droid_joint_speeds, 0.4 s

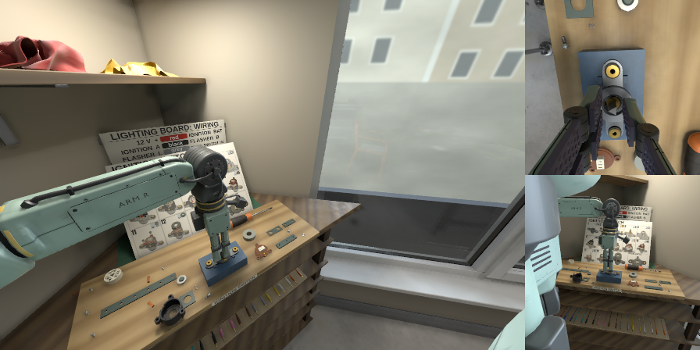R joints -53 115 70 122 -121 -92 -167, 574 -99 93, 0 0 -100, 100 6 0, 20. Torso joints 587. Base. Camera 236 -44 485, 77 -43 -47, -48 -87 0

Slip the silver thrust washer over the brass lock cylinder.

[0.00, 0.01, -0.02, -0.01, -0.01, -0.01, 0.00, 0.83, 0.000, 0.000, 0.000, 0.000]
